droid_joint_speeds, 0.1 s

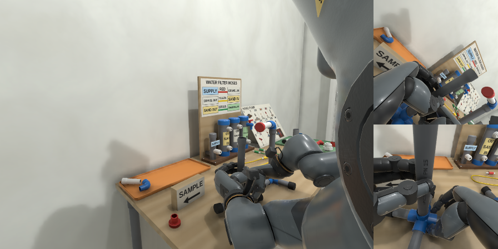R joints 17 18 -80 93 -9 -45 91, 340 169 26, -20 45 -87, 96 26 -9, 12, tips 16 27 124, 25 66 125, 6 44 75, -13 40 67. L joints -51 14 -23 108 13 35 78, 327 195 130, 75 -67 3, -67 -74 3, 13, tips 18 -32 123, 25 -61 125, 6 -62 124, -14 -43 56. Torso joints 753. Camera -173 343 351, 99 1 -16, 1 -100 -4

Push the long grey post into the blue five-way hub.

[-0.02, -0.04, 0.00, -0.11, -0.02, 0.08, 0.01, 1.00, 0.000, 0.000, 0.000, 0.000, 0.000, 0.000, 0.000, 0.000, 0.000, 0.000, 0.000, 0.000, 0.10, -0.01, -0.01, -0.18, 0.04, 0.08, -0.01, 1.00, 0.000, 0.000, 0.000, 0.000, 0.000, 0.000, 0.000, 0.000, 0.000, 0.000, 0.000, 0.000, 0.000]
